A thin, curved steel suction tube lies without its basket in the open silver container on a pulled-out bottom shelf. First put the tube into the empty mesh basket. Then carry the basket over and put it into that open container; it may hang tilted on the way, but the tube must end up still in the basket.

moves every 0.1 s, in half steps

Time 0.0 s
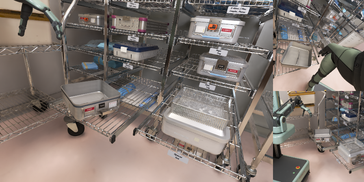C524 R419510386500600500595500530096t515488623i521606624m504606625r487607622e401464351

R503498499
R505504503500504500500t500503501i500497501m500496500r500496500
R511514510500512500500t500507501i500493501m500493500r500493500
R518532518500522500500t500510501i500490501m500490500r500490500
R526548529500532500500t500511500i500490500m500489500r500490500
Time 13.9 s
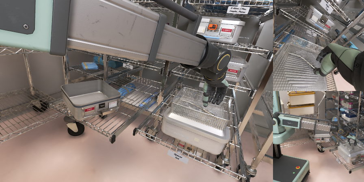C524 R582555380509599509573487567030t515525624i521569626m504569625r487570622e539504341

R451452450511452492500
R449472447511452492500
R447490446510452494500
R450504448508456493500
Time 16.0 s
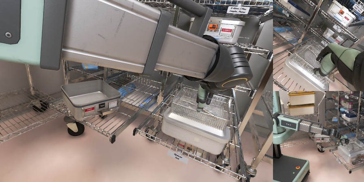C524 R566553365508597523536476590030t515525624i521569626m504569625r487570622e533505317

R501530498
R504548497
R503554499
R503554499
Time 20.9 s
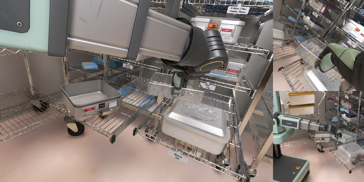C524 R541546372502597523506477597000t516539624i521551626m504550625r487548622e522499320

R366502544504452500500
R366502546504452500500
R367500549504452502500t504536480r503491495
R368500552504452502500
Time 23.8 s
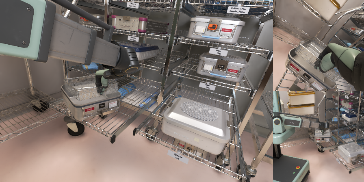C524 R468568403485598513428480566000t516538624i521551626m504550625r487548621e485517360

R495528506478500482500t503537480m501496498r502490494
R494526508472500477500
R494526508469500473500
R495526506467500472500r505489494
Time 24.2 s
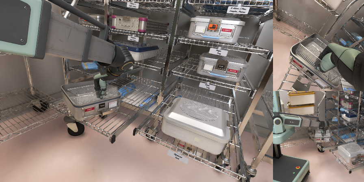C524 R467574404497600498427499568000t516538624i521551626m504550625r485546621e480516368

R497528505471500474500
R497532505473500477500
R497538505477500479500
R497540505480500483500
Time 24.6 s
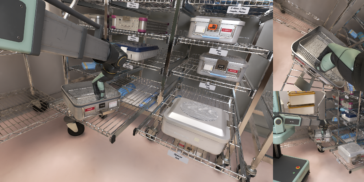C524 R467579404511598481428521566000t516538624i521551626m504549625r486545621e475517376

R495540504483500485500
R498542504489500490500
R498540504494500495500
R499538502496500495500
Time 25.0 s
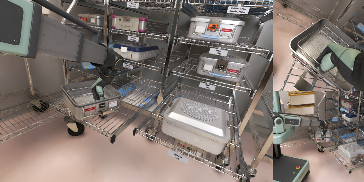C524 R467586404517595474429530564000t516538624i521550626m504549624r486544620e472522381

R500534500
R500522500t502538479r504491494
hold
hold
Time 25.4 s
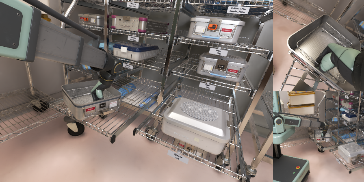C524 R466591405518595473429531564000t516538624i521551626m504549625r488544620e471526381

Rt501538479r502493496
R501500498
Rr501494496
R500502500492500494500t500520492i498488495m500498499r500497498
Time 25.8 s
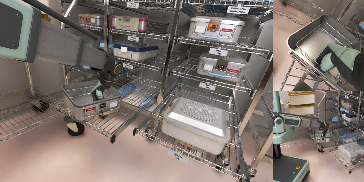C524 R466591405517595474429531564000t516538624i521551626m504550625r488545620e471526381

R499500502488500492500t501500500i500499500m500499500r500499500
R498500504489500490500t500499500i501500500m500501500r501500500
Ri501501500r500501500
Rt499502499i500502500m500502500r500501500
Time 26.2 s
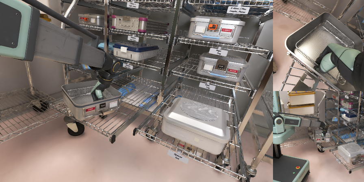C524 R466591405521593470431536563003t517533625i521550626m504550625r488546620e469526383

Rt499502499i500503500m500502500r500502500
R501490498498500499500t499499499i500509501m500505500r500505500
R501474498t499497499i500515500m500509501r500511501
R501454498t498498499i500518499r500509500
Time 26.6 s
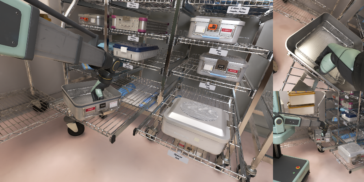C524 R466589405522593469431537562012t516531624i521558627m504557625r488554621e469525384

R500438500i500510498r500510501
R500424500502500501500t499499500i500501499
R500410500503500504500i500496501
R503396499506500505500t500493501i500501501m500506500r500507500
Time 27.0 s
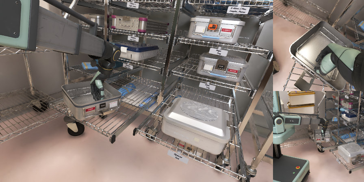C524 R466577405521593470431536563017t515530624i521563626m504560626r488561621e469515383

R505380494509500509500t500491501i500507500m500510500r500510500
R510374489511500510500t500489501i500510500m500512500r500511500
R512374486512500511500t500492500i500508500m500509500r500509500
R513390484511500510500t500496500i500505500
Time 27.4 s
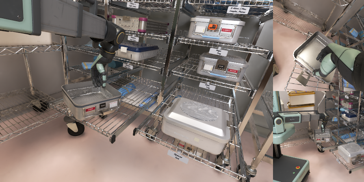C524 R467557404516596475429529565040t515519625i521573626m504573626r488574621e472500379

R512412486510500507500t500500499
R508440488506500505500
hold
hold
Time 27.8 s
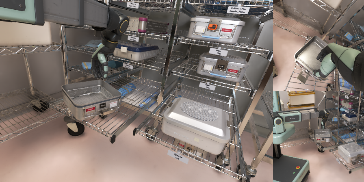C524 R468548402513597479428524565040t515519624i521574626m504574626r488575621e474491375

hold
hold
hold
hold
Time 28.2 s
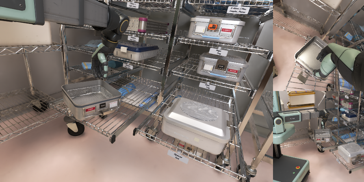C524 R468548402513597479428524565040t515519624i521574626m504574626r488575621e474490375

hold
hold
hold
hold
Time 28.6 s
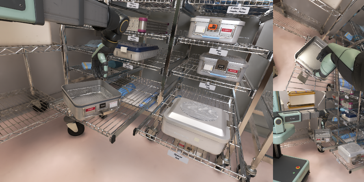C524 R468548402513597479428524565040t515519624i521574626m504574626r488575621e474490375

done
